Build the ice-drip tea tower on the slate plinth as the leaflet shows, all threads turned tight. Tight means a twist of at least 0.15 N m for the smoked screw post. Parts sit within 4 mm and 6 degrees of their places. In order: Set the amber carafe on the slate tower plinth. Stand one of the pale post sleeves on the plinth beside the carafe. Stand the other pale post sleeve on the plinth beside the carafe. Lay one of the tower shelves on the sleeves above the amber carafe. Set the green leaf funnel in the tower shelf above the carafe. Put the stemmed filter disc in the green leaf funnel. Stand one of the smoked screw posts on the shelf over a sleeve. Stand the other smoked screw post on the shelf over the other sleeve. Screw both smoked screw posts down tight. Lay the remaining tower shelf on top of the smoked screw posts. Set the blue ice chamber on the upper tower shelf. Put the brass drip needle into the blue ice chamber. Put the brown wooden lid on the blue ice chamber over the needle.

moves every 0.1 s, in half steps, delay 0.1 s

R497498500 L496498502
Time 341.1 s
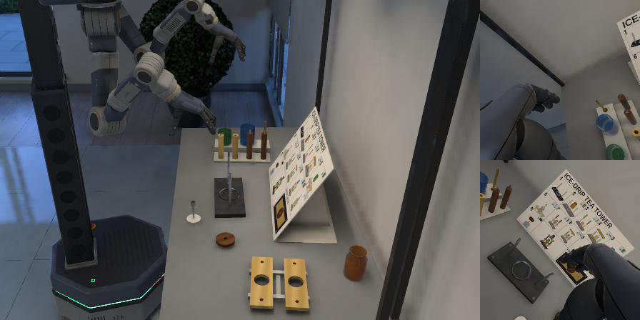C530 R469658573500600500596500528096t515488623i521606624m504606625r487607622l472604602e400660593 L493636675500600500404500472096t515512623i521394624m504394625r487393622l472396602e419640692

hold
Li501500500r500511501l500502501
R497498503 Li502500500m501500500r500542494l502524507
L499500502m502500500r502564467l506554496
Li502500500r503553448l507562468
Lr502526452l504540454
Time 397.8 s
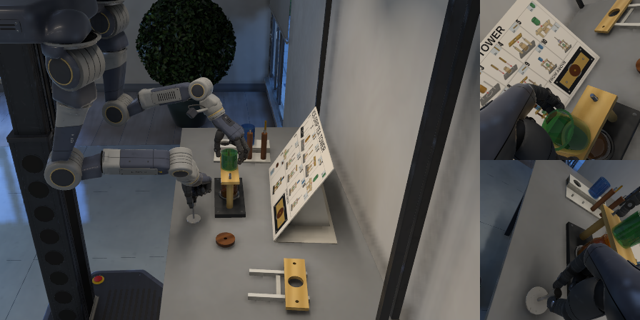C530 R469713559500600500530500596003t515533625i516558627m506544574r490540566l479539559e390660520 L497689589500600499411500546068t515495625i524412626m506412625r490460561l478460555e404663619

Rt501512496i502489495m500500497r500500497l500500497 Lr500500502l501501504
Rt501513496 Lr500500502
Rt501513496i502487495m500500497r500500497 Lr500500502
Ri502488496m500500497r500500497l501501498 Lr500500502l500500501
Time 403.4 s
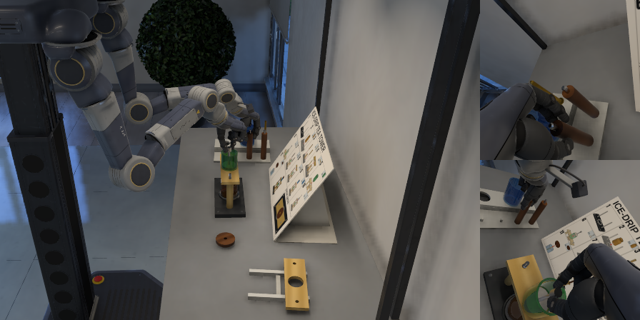C530 R497681589500600502573499568005t515532625i516559626m507545563r490543556l478542551e435658511 L515705655500600500427500432017t515469625i524436626m506438626r490460566l479461559e419661618

Rt500492500i499509500m500500502r500499502l500499501 Lt501487495i499507497m500506496r500499498l500500498
Rt500492500i499511500m500501504r500500504l501497503 Lt502483494i498507497m500508496r500500497l501500497
Rm500499505r500499504l500499504 Lt501486495i499506498m500506497
R498498499m500498507r500497504l500499503 Lt501484495i499507498m500507497r500500497l501499497
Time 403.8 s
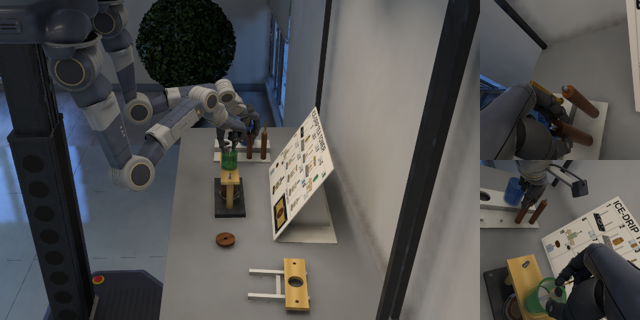C530 R497681589500600502573499568017t515525624i515568626m507546565r490543559l479540553e435658511 L515705655500600500427500432014t515467624i524438625m506439625r490460564l479461557e419661618

Rm500498506r500497504l500499506 Lt501483494i499509497m500508497r500500497
Rm500501504r500499504 Lt502482494m499509497l500500498
Rm500500502r500501504 Lr500500497l500500498
Rm499500502r500500502 Lt502483494l500500498
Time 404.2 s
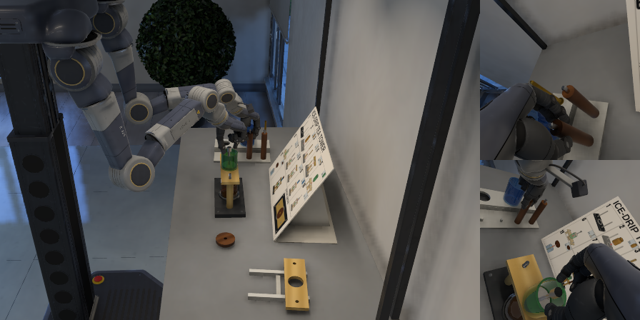C530 R497681589500600502573499568020t515523624i515572626m507544572r490540564l478539559e435658511 L515705655500600500427500432013t515467624i524438625m506439625r490460561l479460555e419661618

R498498499r500500502 Lr500499497l500499498
R498496499m500500502 L498488499
Rm500500501 L498472499t501484495r500499498l500499498
R497486497 L498454487500504500500i498508498m500508497r500499498
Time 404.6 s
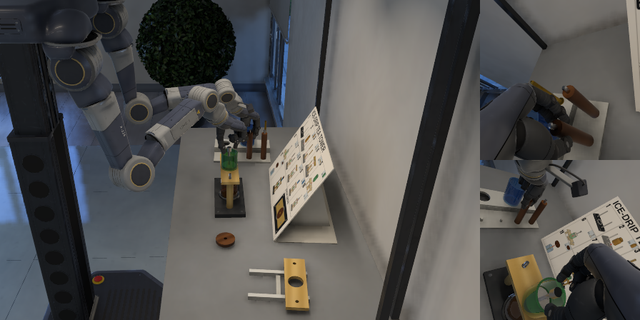C530 R497681589500600502573499568020t515523624i515572626m506543574r490540566l478539559e435658511 L515703655500600500427500432013t515467624i524438625m505439625r490459558l479459552e420661617

R498470496 L497442470500510500500t501485495l500499499
R500454484500502500500 L496442446500516500500r499499499
R503444463500508500500 L496450419500524500500r499498499
R507434440500514500500 L496456401500528500500
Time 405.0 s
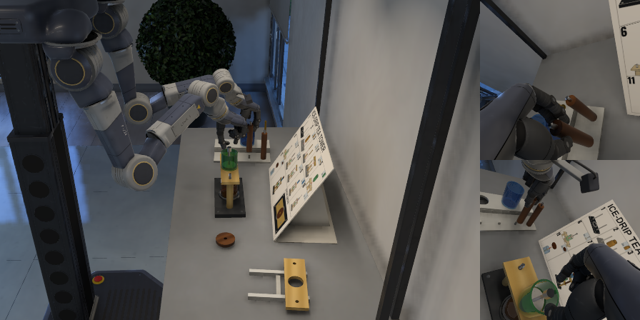C530 R497673587500600502574498567020t515523624i515572626m506543574r490540566l478539559e437657511 L515692646500600500421500439014t515467624i524438625m506439625r490458556l478458551e418661617

R510428419499516502500 L496462393500530500500t501483494m500508496
R512426407499516502500 L495464390499530502500t501486496i499507498m500507497
R513426403499518502500 L495466390499530502500t501487496
R515424401497518500500 L495464390500532500500t501486495i499508497
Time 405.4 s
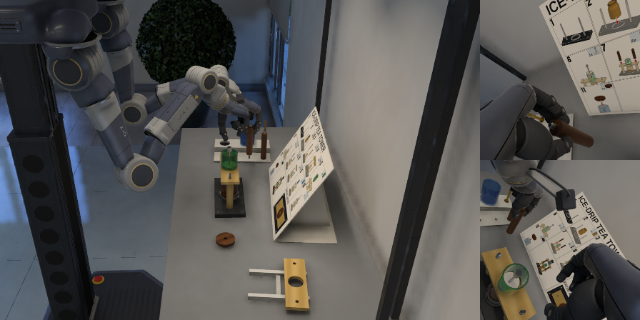C530 R500658569500600502582499557020t515523624i515572626m506543574r490540566l478539559e439656508 L514683623500600500409500459014t515467624i524438625m506439625r490457556l478458551e417661615

R515424401497518500500e541476472 L493464390500532500500t501487496i499506498m500506497
R512428404499518502500 L488464392498530499500
R512432410499516502500 L484464393497530500500i499506498e516494479
R510440421497514500500 L476462397499530502500t501486495i499507498m500507497
